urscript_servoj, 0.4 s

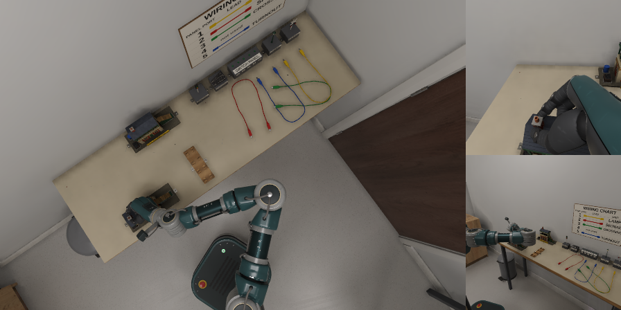R joints 89 76 -99 128 38 -41 117, 531 -164 148, 30 64 -71, 90 -43 0, 5, tips 15 32 125, 16 59 126, 6 45 63, -11 43 56, -22 41 51. Torso joints 628. Base. Camera 276 -451 1277, 6 -9 -99, -84 -54 0
servoj([1.5486, 1.3203, -1.7283, 2.2295, 0.6697, -0.7227, 2.0455])
rq_move(241)
set_thumb([0.015, 0.032, 0.125])
set_index([0.016, 0.059, 0.126])
set_middle([0.006, 0.045, 0.063])
set_ring([-0.011, 0.043, 0.056])
set_little([-0.022, 0.041, 0.051])
set_torso([0.628])
set_base([0.000, 0.000, 0.0000])

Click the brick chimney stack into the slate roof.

rq_move(207)
set_thumb([0.015, 0.023, 0.124])
set_index([0.015, 0.070, 0.125])
set_middle([0.006, 0.044, 0.070])
set_ring([-0.010, 0.041, 0.062])
set_little([-0.021, 0.039, 0.058])
